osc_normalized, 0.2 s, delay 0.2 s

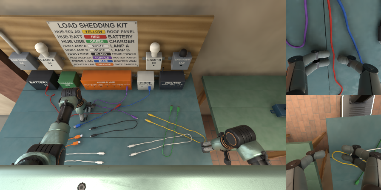R 257 -345 77, 0 0 -100, 1 100 0, 37, tips 0 -27 129, 12 26 130, -12 26 130. L 480 347 -1, 0 1 -100, -100 6 0, 17, tips 0 18 129, 12 -16 130, -12 -16 130. Base. Head 0 58. Camera 119 -1 817, 52 0 -85, 0 -100 0

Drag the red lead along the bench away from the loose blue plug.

[0.000, 0.000, 0.000, 0.000, 0.000, 0.000, 0.41, 0.000, 0.000, 0.000, 0.000, 0.000, 0.000, 0.000, 0.000, 0.000, 0.000, 0.000, 0.000, 0.000, 0.000, 0.000, 0.88, 0.000, 0.000, 0.000, 0.000, 0.006, 0.000, 0.000, 0.016, -0.005, 0.000, 0.000, 0.000, 0.000, 0.000]
